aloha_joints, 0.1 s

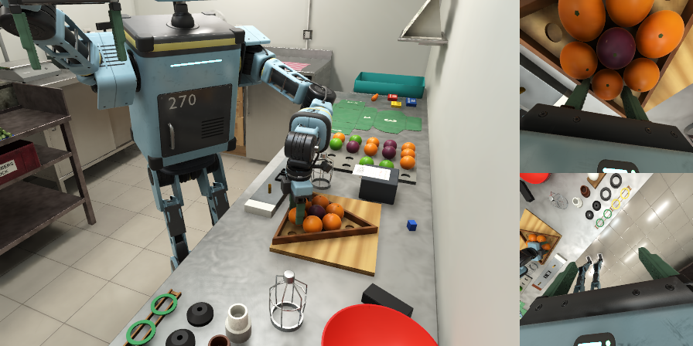R joints -37 147 72 47 111 -112 13, 529 -372 517, 9 0 -100, 0 -100 0, 110. L joints 82 17 -82 73 72 -87 121, 524 85 48, -1 0 -100, 91 -41 -1, 57. Torso joints 503. Base. Camera 1134 -448 608, -73 49 -47, 56 83 0
[1.435, 0.297, -1.434, 1.276, 1.264, -1.518, 2.118, 0.52, -0.649, 2.563, 1.253, 0.824, 1.934, -1.960, 0.232, 1.00, 0.503, 0.000, 0.000, 0.000]

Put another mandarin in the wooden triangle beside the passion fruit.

[1.447, 0.314, -1.422, 1.310, 1.268, -1.532, 2.131, 0.60, -0.646, 2.562, 1.254, 0.828, 1.934, -1.961, 0.234, 1.00, 0.502, 0.000, 0.000, 0.000]
